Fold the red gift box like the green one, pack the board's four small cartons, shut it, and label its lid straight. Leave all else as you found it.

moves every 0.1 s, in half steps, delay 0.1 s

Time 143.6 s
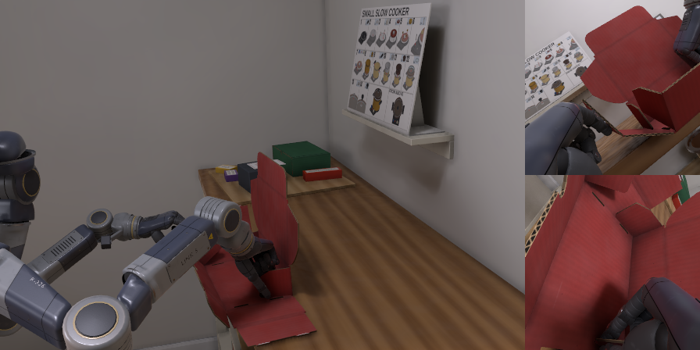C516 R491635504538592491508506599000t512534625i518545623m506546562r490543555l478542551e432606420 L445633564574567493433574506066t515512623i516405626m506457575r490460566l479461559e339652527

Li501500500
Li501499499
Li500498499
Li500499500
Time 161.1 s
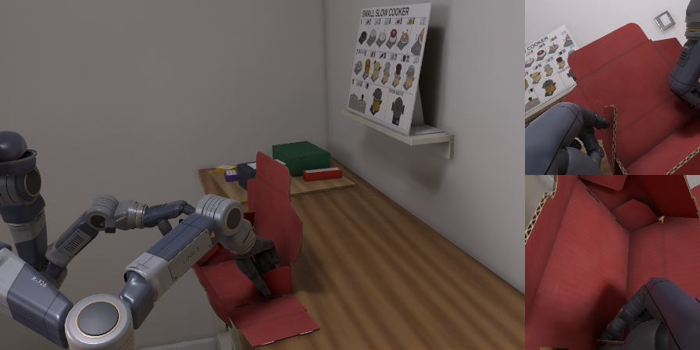C516 R491635504536593491508506599000t512535625i518545624m506546562r490543555l478542551e433605421 L453620544569572491428569494074t515512623i517394624m505451601r490462583l480464570e345654572

Li502500500m500457514r497441527l492439526
Li503501500m500476502r500463505l493451503
Lm500488500r501485498l500477494
Li503501501r501491499l501492496
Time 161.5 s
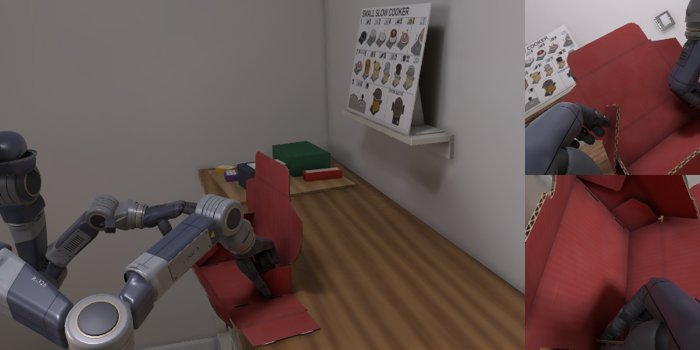C516 R491635504536593491508506599000t512535625i518545624m506546562r490543555l478542551e432605421 L453620544569572491428569494096t515512623i520394624m504397625r487401623l471403606e345654572

Li502503501l501496498
Li501501501
hold
L498500499500498500500l500498499
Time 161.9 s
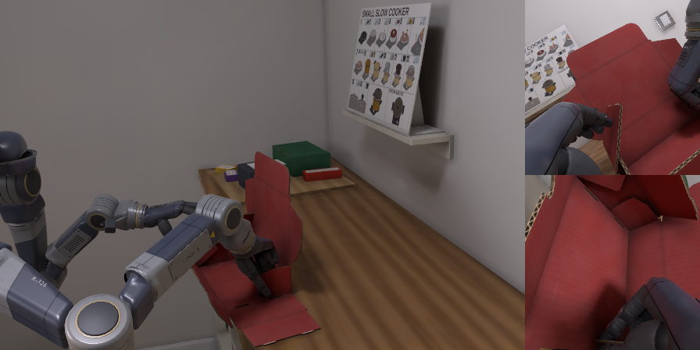C516 R491635504536593491508506599000t512535625i518545624m506546562r490543555l478542551e432605421 L453620544569572491428569494096t515512623i522394624m504394625r488393622l472397603e345654572

L498500492504486501500e520504489
L498498484509472504500e544502493
L497498482511464503500e569492511
L497496482511460503500i500501500e596480527
